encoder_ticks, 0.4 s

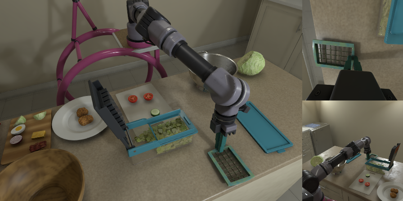R joints -76 -77 -131 44 -76 78 93, 240 -922 930, -1 -14 -99, 7 99 -14, 8. Camera -109 -1206 1530, 24 70 -67, 93 -36 -5
1181,1168,555,2548,1188,2933,3102,8

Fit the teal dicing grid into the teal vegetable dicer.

1183,1178,558,2549,1191,2943,3084,0
